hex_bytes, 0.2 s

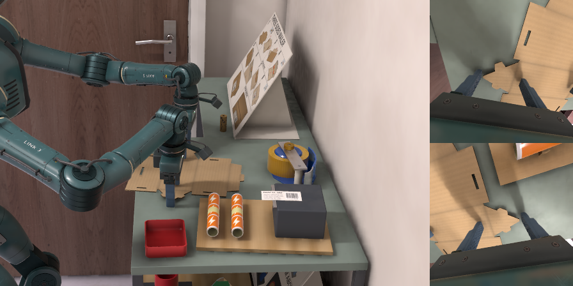R -79 886 1508, 1 99 12, -8 12 -99, 82. L -59 886 1742, -1 99 -12, -9 -12 -99, 82. Base. Camera 904, 1 45 90, 100 -3 0

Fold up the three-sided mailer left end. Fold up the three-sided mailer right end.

7F77B77B787C81D81A4128078467A27878017FF412800800800
